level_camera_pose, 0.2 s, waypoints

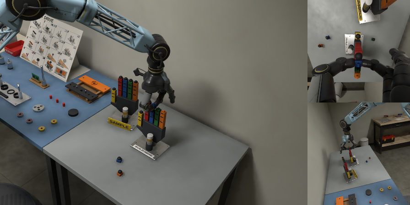R 60 817 1109, 3 100 3, 60 -5 80, 11, tips 0 -20 157, 30 95 176, 0 15 159, -30 95 176. Base. Camera 1022, 4 58 81, 100 -7 0
R515704527503600503560495580011t500500500i500500500m500500500r500500500 B500500500

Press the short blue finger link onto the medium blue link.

R515706527503600503560495580000t500514493m500478488r500501499
